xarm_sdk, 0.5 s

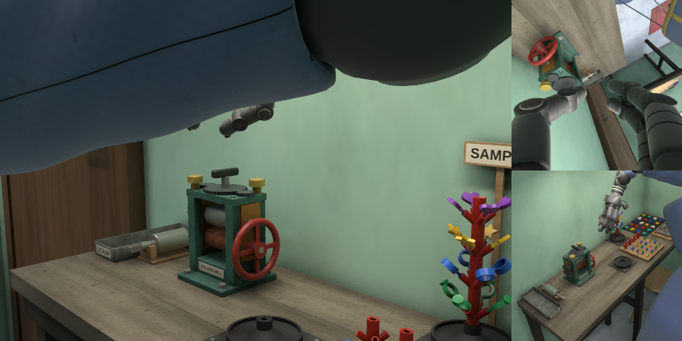R 613 -118 1123, -13 64 -75, -89 25 38, 31, tips 0 -27 176, 15 26 178, -15 26 178. Camera 223 -845 1172, 53 83 -15, 84 -54 -1
arm.set_servo_cartesian([613.4, -117.8, 1122.6, 153.5, 32.8, -120.9])
arm.set_gripper_position(172)
arm.move_thumb(0.0, -27.4, 176.2)
arm.move_index(15.2, 25.8, 177.7)
arm.move_middle(-15.2, 25.8, 177.7)

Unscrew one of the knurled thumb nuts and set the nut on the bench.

arm.set_servo_cartesian([596.4, -81.2, 1120.2, 159.2, 26.6, -113.6])
arm.set_gripper_position(174)
arm.move_thumb(0.0, -27.1, 176.0)
arm.move_index(15.2, 25.8, 177.6)
arm.move_middle(-15.2, 25.8, 177.6)
